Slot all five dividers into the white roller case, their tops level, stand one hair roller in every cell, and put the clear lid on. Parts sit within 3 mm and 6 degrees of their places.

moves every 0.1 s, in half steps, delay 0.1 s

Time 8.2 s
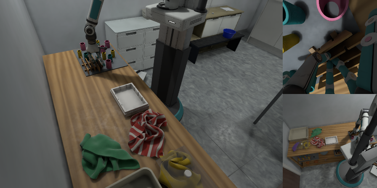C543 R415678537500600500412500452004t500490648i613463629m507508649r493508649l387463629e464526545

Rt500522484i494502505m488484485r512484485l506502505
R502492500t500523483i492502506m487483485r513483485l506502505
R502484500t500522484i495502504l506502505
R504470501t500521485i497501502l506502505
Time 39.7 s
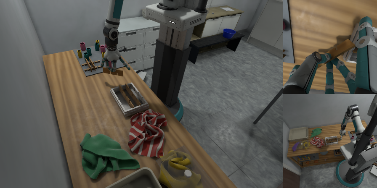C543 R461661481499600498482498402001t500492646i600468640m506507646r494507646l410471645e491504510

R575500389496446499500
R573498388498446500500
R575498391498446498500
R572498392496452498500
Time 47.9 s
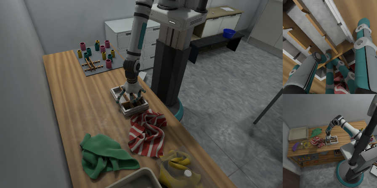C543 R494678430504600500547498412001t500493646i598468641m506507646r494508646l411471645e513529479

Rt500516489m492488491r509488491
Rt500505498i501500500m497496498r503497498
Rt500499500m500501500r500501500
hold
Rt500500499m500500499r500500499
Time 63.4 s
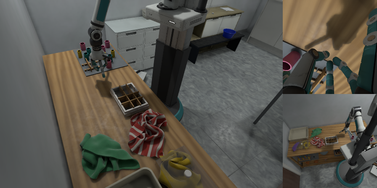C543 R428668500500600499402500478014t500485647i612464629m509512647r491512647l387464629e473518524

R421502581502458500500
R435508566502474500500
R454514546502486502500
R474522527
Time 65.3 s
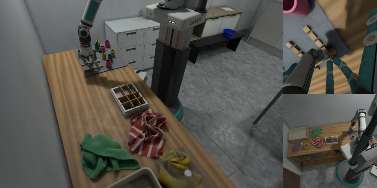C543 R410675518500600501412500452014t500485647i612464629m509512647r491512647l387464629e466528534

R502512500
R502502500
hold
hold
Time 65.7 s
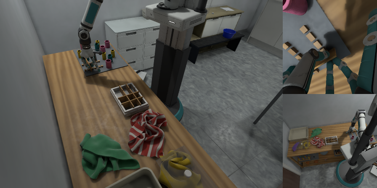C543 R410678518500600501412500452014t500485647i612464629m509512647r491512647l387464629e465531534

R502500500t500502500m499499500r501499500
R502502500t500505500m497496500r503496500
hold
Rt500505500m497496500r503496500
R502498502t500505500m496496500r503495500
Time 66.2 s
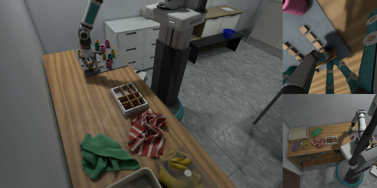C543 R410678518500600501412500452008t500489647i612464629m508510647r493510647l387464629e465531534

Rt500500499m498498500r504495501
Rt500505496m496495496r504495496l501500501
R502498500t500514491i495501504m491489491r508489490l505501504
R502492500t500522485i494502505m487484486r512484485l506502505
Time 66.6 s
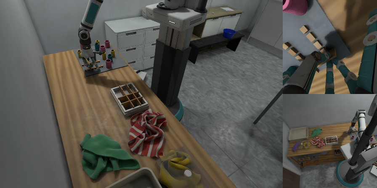C543 R410678518500600500412500452004t500490647i612464629m507508648r494508649l387464629e465531534

R502484500t500523484i494502505m487483485r513484485l506502505
R502470500i494502505l506502505
R506458499498498500500t500521485i494502505l506502505
R520442488498494500500i494502504l506502504
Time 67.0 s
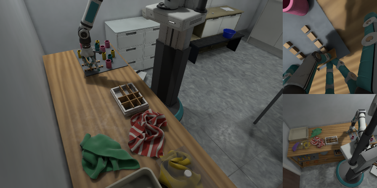C543 R410675518500600500412500452001t500492646i606466635m506507646r494507647l394466635e466528534

R535432476500486500500i494502504l506502504
R564442456500470500500i494502504l506502504
R591462437500454500500i493502504r512484486l507502504
R604480427500442502500i493502504l507502504
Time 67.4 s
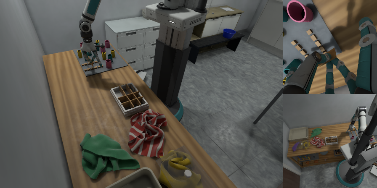C543 R417663513500600500419499442001t500492646i598468640m506507646r494507647l402468640e471515532

R609492423498434502500
R613498424498432500500i495502502r512484487l504501502
R611498424498432500500
R611498424498432500500
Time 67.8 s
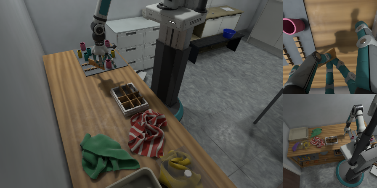C543 R440661496499600499454498411001t500492646i591470644m506507646r494507647l408470644e482507520

R611498424498432500500
R610498426498432498500
R608498425496432498500
R608498425496436498500
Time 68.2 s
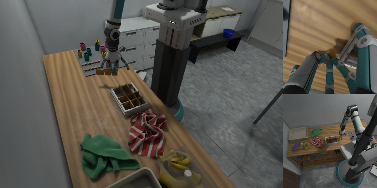C543 R467660477500600497510497401001t500492646i589471645m506507646r494507647l410470645e496503505

R606500427496444499500
R591504437498460500500m487482485r512485488l501501500
R573510451498478498500
R546518470498490498500
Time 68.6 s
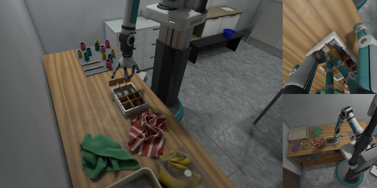C543 R486661464501600496543496410001t500492646i589471645m505507646r494507647l410471645e506503497

R522524487
R506516497
hold
hold
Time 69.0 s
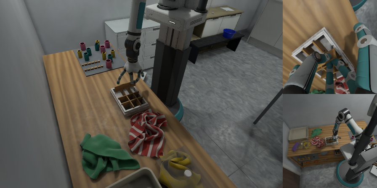C543 R493666459502600496547496412001t500492646i589471645m505507646r494507647l411471645e509507492

hold
hold
hold
R498498504
Rt499522484m487482484r512486488
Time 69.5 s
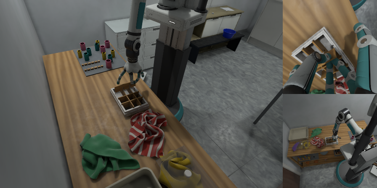C543 R493665459502600496547495412001t500492646i589471645m505507646r494507647l411471645e509507492

hold
hold
R499500504
R498502504500502500500
R498502504
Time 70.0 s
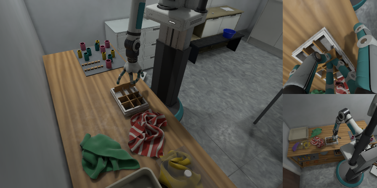C543 R493666459502600496547495412001t500493646i589471645m505507646r494508647l411471645e509507492

R499504504
R499504504500500502500
R500506502
R502506502t499521485m487481484r512487489
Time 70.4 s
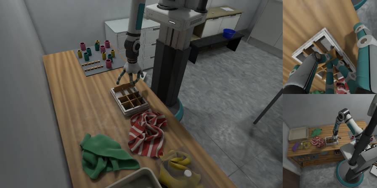C543 R492667459501600496547496412001t500493646i589471645m505507646r494508647l411471645e509508492

R502508502502500500500
R502508502502500502500t499521484m487481483
R502510502
R502510502t499521484
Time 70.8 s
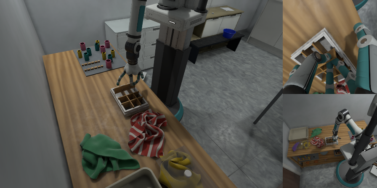C543 R493669459500600497546497411001t500493645i589471645m506507646r494508647l411471645e509510491

R500510502502500502500t499521485
R500510502
R502508502
R500508502500500502500
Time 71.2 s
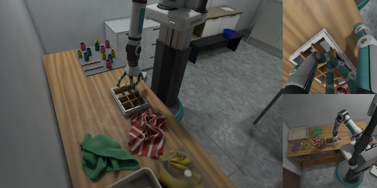C543 R493672459499600498546499411002t500493645i589471645m506508646r494508647l411471645e509512489

R500510502
R502510502
R502510502502500502500t499521485m486480483r511487490
R500508502t499521485
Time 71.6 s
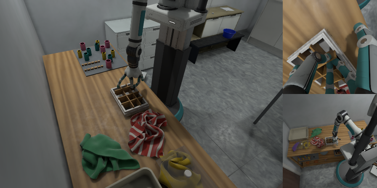C543 R493674459498600498546499411001t500493645i589471645m506507646r494508647l411471645e509514488

R500508502500500500500t499521485
R499510504t499521485
R499510504t499521485
R500508502t499521485
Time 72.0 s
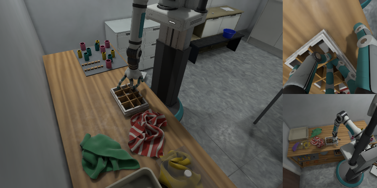C543 R493677459498600499547500411002t500493645i589471645m505508646r494508647l411471645e509516487

R500508502t499521485
R500508502t499521485
Rt498521485
Rt498521485m486480482
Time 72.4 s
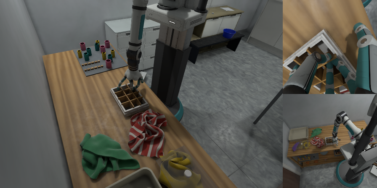C543 R493678459498600499547500411002t500493645i589471645m505508646r494508647l411471645e508518486

R499502504t498521485
Rt498521485
R500498502t498521485
Rt498521485r511488490
Rt498521485
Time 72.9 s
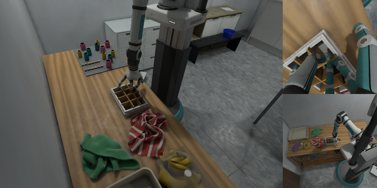C543 R493678459498600499547500411002t500493645i589471645m505508646r494508647l411471645e508518486

Rt498521485
Rt499518487m488482485r509489492
Rt499508496m495492495r504495497
Rt500499500m500501500r500501500
hold
Rm500500499r500500499
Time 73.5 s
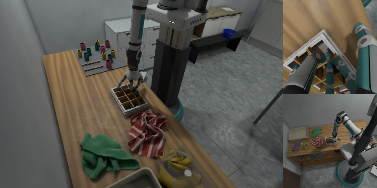C543 R493678459498600499547500411005t500491646i589471645m506509647r493509648l411471645e508518486

Rt500500499m500500499r500500499
Rt500498499i502499499m501501499r499502499l498499499
Rt500496500m501502500r498503500
Rr498503500
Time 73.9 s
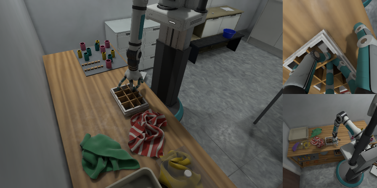C543 R493678459498600499547500411008t500489645i590471644m507510646r493510647l410471644e508518486

Rt500499500
Rr498503501
R500490502
R500480502m501500500r498503501
R501474504i504499498r499501500l496499498
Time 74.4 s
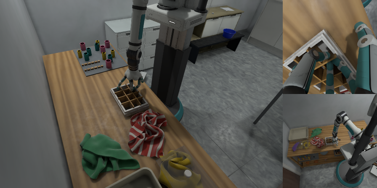C543 R493677459498600499547500411012t500487645i591470644m508511646r491513647l409470644e508516487

R502472502t500499501i511497494m501501500r500499500l487496493
R502480502t500498501i513496492l484495490
Ri512496492l486495490
Ri510497493l491497492
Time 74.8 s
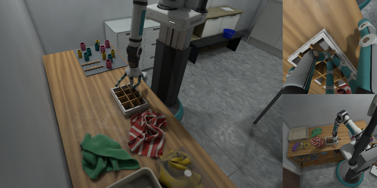C543 R493673459498600499547500411014t500487646i600468639m509512646r490513647l398467638e509513488

Ri507497494l494498495
R499496504t500498500i506498495m501501500l496499497
R497484506t500495500m503504500r498503499
R495468509t500492500i503499498m505506500r496506499
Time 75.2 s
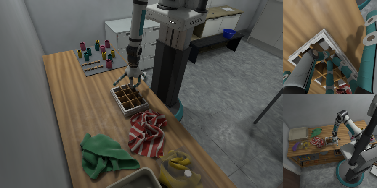C543 R493673459498600499547500411015t500485646i610464632m509512646r491513647l388464630e509513488

R482460528500502500500t500490500m506508500r494508500
R469462552500506500500t500490500m506509500r493509500
R451474580500514500500
R437488601500520500500
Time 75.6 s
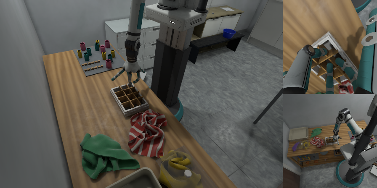C543 R489666465498600499545500411034t500474646i613463629m515520646r485520646l387464630e507506494

R431496612500526498500l500500499
R429498616500532498500
R428500618502534500500l499499499
R430500618502534500500l498499498
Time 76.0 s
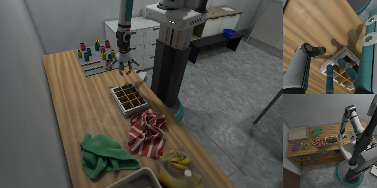C543 R475664488499600499527499404043t500471646i613463629m517524646r482524646l390464631e494503507

R429498616500534500500l496499496
R429498616500534500500l498500498
R429498616502532500500l499500499
R429500616502532500500
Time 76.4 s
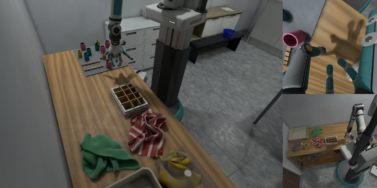C543 R458664516499600499499499400043t500471646i613463629m517524646r482524646l387464629e480503529

R429500616502534500500
R429498616502534500500
R429498616502530500500
R431498612502526500500
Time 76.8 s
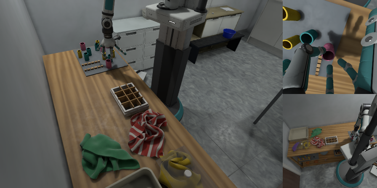C543 R444664537500600499478499403043t500471646i613463629m517524646r482524646l387464629e475504544

R439502599502518500500
R449508580502512500500
R467518552
R484524528
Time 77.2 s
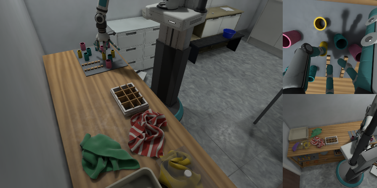C543 R430666560500600500463500407043t500471646i613463629m517524646r482524646l387464629e470510560

R497518510
R502506502
hold
hold
